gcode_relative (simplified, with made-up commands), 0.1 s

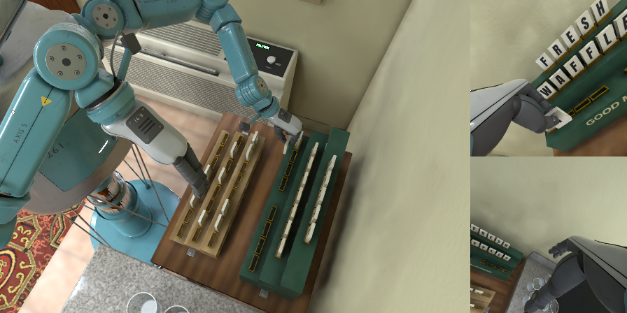R 467 38 636, 0 0 -100, 100 0 0, 96, tips 15 -12 123, 21 106 124, 4 106 125. L 494 425 188, 11 4 -99, -94 -32 -12, 0, tips 15 -36 124, 17 -54 126, 6 -45 63. Base. Camera 699 -92 1148, -28 35 -89, 80 60 -2

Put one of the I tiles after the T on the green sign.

T2 G91 G1 X6.1 Y1.2 Z-4.9
